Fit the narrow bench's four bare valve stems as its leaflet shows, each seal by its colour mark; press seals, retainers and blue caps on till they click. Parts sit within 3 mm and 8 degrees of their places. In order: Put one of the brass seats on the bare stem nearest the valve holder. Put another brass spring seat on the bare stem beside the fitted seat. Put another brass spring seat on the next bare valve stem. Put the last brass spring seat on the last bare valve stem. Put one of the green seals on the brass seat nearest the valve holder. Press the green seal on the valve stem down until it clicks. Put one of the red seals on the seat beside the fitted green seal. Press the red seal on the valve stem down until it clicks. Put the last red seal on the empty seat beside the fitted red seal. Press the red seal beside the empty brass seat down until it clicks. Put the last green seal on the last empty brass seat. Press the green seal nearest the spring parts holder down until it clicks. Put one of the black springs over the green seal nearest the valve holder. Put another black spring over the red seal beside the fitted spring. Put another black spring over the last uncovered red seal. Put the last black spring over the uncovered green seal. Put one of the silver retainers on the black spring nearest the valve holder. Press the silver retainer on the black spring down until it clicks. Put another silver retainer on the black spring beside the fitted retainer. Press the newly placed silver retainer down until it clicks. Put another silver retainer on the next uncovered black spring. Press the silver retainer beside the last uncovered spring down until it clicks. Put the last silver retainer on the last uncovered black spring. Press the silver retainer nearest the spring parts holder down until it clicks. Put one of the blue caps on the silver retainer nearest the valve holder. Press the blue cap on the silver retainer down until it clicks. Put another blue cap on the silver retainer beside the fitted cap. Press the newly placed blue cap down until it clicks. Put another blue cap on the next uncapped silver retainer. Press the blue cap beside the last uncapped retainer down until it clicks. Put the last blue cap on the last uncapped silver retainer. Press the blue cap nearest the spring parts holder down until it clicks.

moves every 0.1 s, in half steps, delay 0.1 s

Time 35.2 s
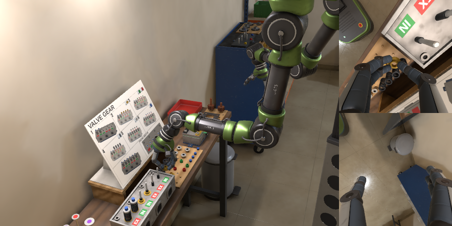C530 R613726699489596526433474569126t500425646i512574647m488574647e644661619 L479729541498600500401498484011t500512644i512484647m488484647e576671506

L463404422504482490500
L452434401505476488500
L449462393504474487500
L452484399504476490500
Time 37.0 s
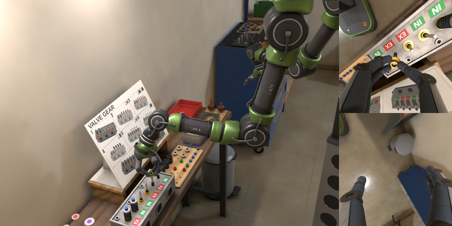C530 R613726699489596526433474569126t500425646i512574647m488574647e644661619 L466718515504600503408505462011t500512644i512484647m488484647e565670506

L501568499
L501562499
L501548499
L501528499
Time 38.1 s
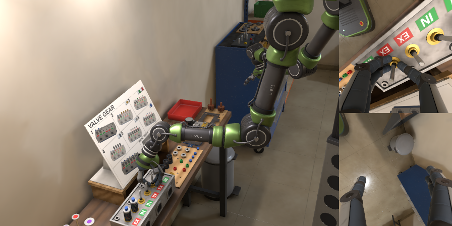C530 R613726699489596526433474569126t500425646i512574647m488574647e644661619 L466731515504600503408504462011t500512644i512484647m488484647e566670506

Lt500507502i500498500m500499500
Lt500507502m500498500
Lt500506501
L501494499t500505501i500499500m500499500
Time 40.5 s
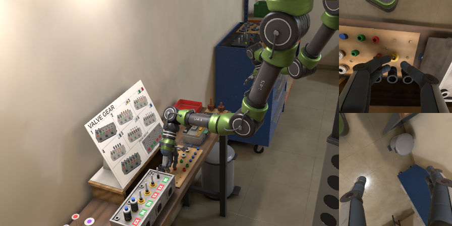C530 R613727699489596526433474569126t500425646i512574647m488574647e644661619 L485742552499600497456497410020t500519646i512482647m488482647e561667519

hold
hold
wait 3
L501504499
L501512499
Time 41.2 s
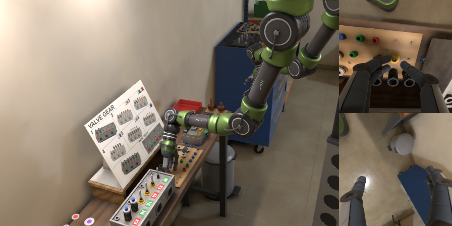C530 R613727699489596526433474569126t500425646i512574647m488574647e644661619 L485744552499600497456497410020t500519646i512482647m488482647e561667519

L500522500
L500530500
L500530500
L501526499
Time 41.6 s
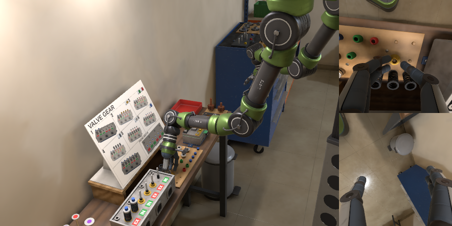C530 R613726699489596526433473569126t500425646i512574647m488574647e644661619 L485747552499600497456497410020t500519646i512482647m488482647e560667520

hold
hold
hold
hold
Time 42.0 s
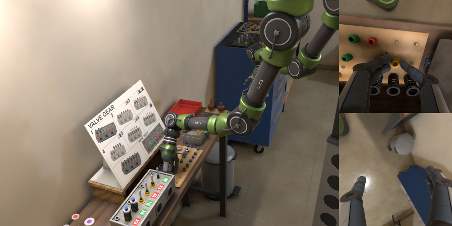C530 R613726699489596526433473569126t500425646i512574647m488574647e644661619 L485749553499600497456497410019t500519646i512483646m488483646e559667521

hold
Lt500495500i500503501m500503501
Lt500494499i500504500m500504500
Lt500494499
Lt500494500i500505500m500505500
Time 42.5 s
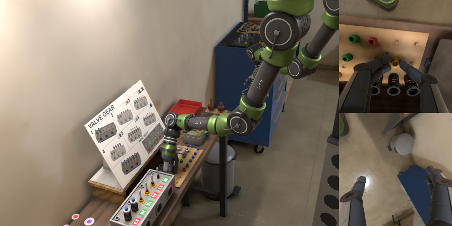C530 R613727699489596526433473569126t500425646i512574647m488574647e644661619 L485749553499600497456497410015t500516646i512484647m488484647e559667521

L501504496t500497499i500502499m500502499
Lt500492496i500507497m500507497
Lt500486493i500511495m500511495
Lt500484493i500513495m500513495
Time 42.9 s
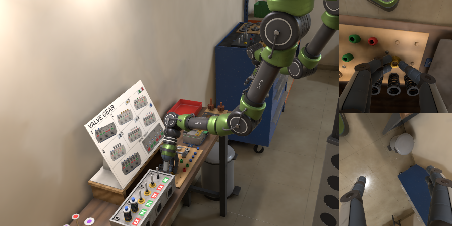C530 R613727699489596526433473569126t500425646i512574647m488574647e644661619 L485749553499600497456497410012t500514646i512484647m488485647e559667521

L501502496t500486494i500514495
L501494496
L501482496t500486494i500513495
L501458496
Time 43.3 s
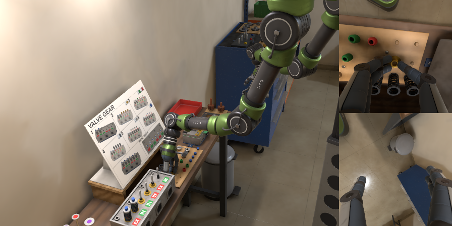C530 R613727699489596526433473569126t500425646i512574647m488574647e644661619 L485749553499600497456497410011t500512644i512484647m488485647e559667521

L500432494501502501500
L497404486501508501500
L491386478501518499500
L484384464503528497500
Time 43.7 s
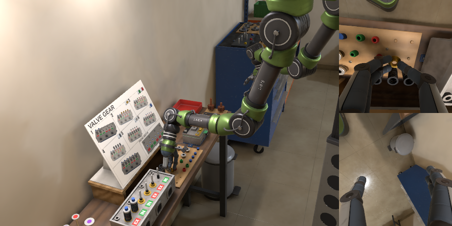C530 R613726699489596526433474569126t500425646i512574647m488574647e644661619 L484741552498600498455497411011t500512644i512484647m488485647e562668518

L478392453503538497500
L474410443503542497500
L472424439503546497500
L472440439503546497500
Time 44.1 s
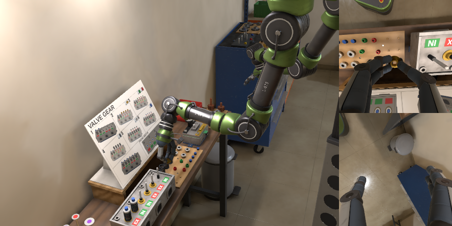C530 R613726699489596526433474569126t500425646i512574647m488574647e644661619 L481724546500600499440499420011t500512644i512484647m488485647e565669514

L472452439504548498500
L472464439504548498500
L472474439504548498500
L472482442503546500500
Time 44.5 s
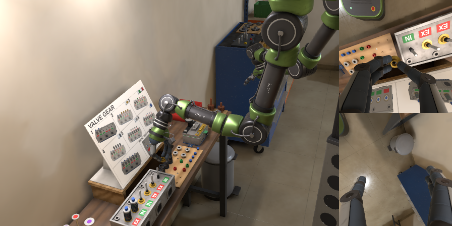C530 R613726699489596526433474569126t500425646i512574647m488574647e644661619 L477716537502600501422502437011t500512644i512484647m488485647e568670510

L474490443503544500500
L481502455501534499500
L487512469501524499500
L494512483
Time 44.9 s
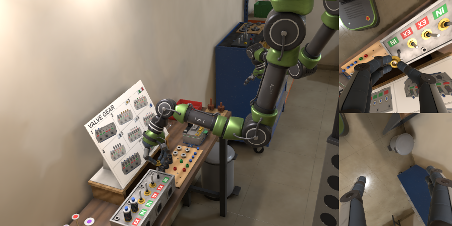C530 R613726699489596526433474569126t500425646i512574647m488574647e644661619 L473714528503600503410504457011t500512644i512484647m488485647e568670508

hold
hold
hold
hold
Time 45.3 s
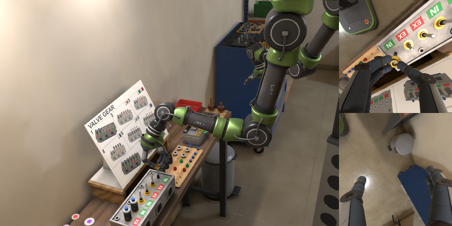C530 R613726699489596526433474569126t500425646i512574647m488574647e644661619 L472716526504600503407504462011t500512644i512484647m488485647e568670507

L500506500499500501500
L500514500496500502500
L501532501
L501548501
L501560499
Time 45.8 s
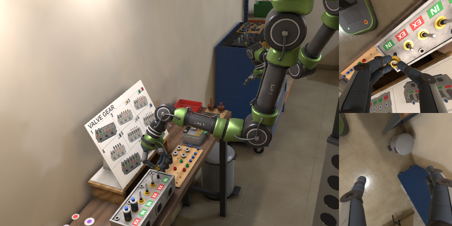C530 R613726699489596526433473569126t500425646i512574647m488574647e644661619 L472718527503600501407503462011t500512644i512484647m488485647e569670507

L501566499
L501558499
L501544499
L501526499
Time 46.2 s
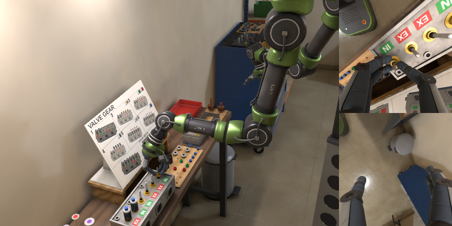C530 R613726699489596526433474569126t500425646i512574647m488574647e644661619 L472727527503600501407503462011t500512644i512484647m488485647e569670507

hold
hold
hold
hold
